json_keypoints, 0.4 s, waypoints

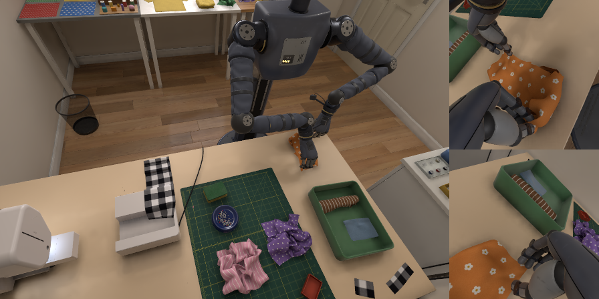R 438 43 785, 0 0 -100, 100 7 0, 26, tips 15 26 125, 21 67 126, 4 67 125, -12 68 122, -28 70 109. L 282 156 796, -26 1 -97, -82 52 23, 0, tips 15 -38 125, 22 -52 126, 4 -52 126, -13 -47 122, -28 -49 109. Base. Camera 874 -573 1677, -54 23 -81, 28 96 8
{"right": {"points": [438.4, 43.0, 905.5, 415.6, 41.3, 785.4, 461.3, 44.7, 785.5], "thumb": [14.9, 26.3, 124.8], "index": [20.8, 67.0, 125.6], "middle": [4.3, 67.4, 125.2], "ring": [-12.3, 68.2, 121.5], "little": [-27.5, 70.4, 108.8]}, "left": {"points": [313.3, 155.3, 911.9, 274.0, 161.5, 798.3, 290.4, 151.1, 793.8], "thumb": [15.1, -37.8, 125.2], "index": [22.1, -52.0, 126.1], "middle": [4.2, -51.7, 125.8], "ring": [-12.6, -47.0, 121.8], "little": [-27.6, -48.7, 109.2]}, "base": [0.0, 0.0, 0.000]}

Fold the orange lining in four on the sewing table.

{"right": {"points": [438.0, 42.3, 888.1, 415.4, 40.6, 768.1, 460.9, 44.0, 768.1], "middle": [4.3, 67.3, 125.2], "ring": [-12.4, 68.1, 121.6], "little": [-27.5, 70.2, 108.8]}, "left": {"points": [313.4, 154.8, 912.0, 274.1, 161.1, 798.3, 290.5, 150.7, 793.8], "thumb": [17.6, -62.3, 115.2], "index": [19.9, -37.9, 120.1], "middle": [4.6, -45.7, 122.7], "ring": [-12.6, -47.2, 121.8], "little": [-27.5, -49.6, 109.1]}, "base": [-0.1, 0.0, 0.001]}
